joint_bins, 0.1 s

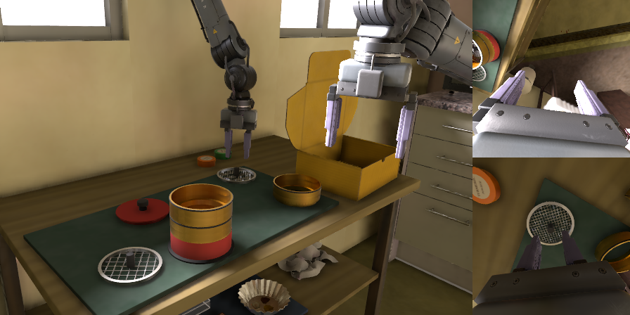R joints 29 85 -124 117 12 -30 70, 45 -415 80, 8 3 -100, -30 95 0, 41. L joints 11 -6 -40 103 6 -115 35, 391 -29 265, 0 0 -100, 0 100 0, 94. Torso joints 628. Camera 1025 59 444, -85 -41 -33, -45 89 3

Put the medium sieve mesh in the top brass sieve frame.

126 123 128 123 129 129 130 110 128 128 128 128 128 128 128 255 128
